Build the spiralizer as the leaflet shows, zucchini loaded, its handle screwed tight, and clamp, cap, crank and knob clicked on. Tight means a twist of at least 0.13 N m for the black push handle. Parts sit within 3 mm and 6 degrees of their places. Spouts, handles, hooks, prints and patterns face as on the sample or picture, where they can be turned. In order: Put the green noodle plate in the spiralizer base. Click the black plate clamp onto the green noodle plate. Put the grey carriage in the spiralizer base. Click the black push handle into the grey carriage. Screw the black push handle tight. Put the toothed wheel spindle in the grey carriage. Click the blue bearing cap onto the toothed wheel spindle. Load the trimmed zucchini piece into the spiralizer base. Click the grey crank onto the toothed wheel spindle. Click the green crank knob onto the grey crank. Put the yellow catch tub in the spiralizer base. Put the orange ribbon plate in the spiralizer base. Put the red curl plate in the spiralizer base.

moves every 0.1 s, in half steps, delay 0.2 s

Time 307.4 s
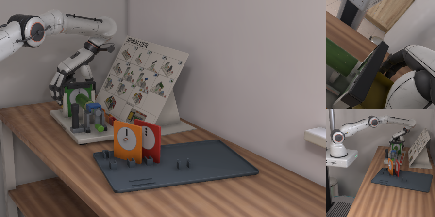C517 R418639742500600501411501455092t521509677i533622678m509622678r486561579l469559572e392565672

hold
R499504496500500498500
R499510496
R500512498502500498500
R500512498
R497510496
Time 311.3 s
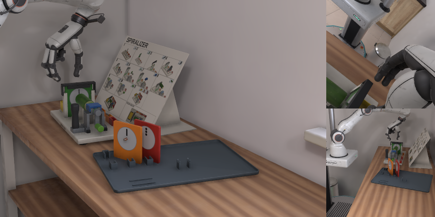C517 R415610725507600507416509446050t521529677i534599678m509600678r486557593l469556584e382532654

R555490407496488499500t500511500i500494500m500494500
R555494407496488499500t500500499i500498500m500499500
R556500409496490499500t501503499i500495499m500497499r500500499l501500499
R555502407496490499500t500504500i500499500m500499500r500500501l501500500
R555504407496490499500t500503501r500500501
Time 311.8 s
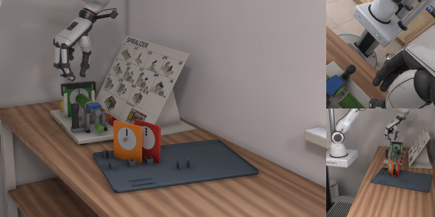C517 R429607701507599507424510436027t521540676i534588678m509588678r486557593l469556584e383523641

R555508407496490499500t500503500m500501500l500500501
R555510407494490499500i500498499m500499499r500500499
R555510407494490499500t500502500i500499500m500501500r499500500
R555512407494490499500m500501500
R554514410494490499500i500501500
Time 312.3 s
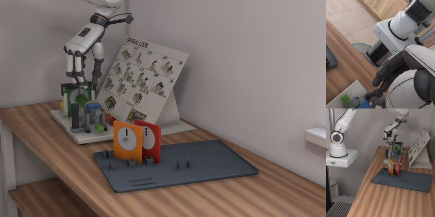C517 R443609676507600506430509429020t522545676i534586678m509586677r486557593l470556585e384519631

R555516407494490499500
R554514410494492499500r501500500
R554514412496492499500
R558516413496490499500
R561516417496490501500
